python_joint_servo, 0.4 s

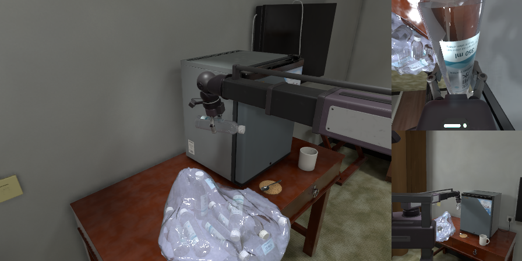R joints 36 117 150 -14 -92 -19, 619 -479 1073, -17 -18 -97, -28 -93 22, 51. Torso joints 763. Camera 501 423 1488, 20 -88 -43, -98 -21 -4
arm.servo_j([0.635, 0.117, 0.150, -0.246, -1.598, -0.332])
arm.gripper.move(0.051)
torso.move(0.763)

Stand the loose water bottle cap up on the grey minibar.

arm.servo_j([0.635, 0.117, 0.150, -0.245, -1.598, -0.332])
arm.gripper.move(0.046)
torso.move(0.811)
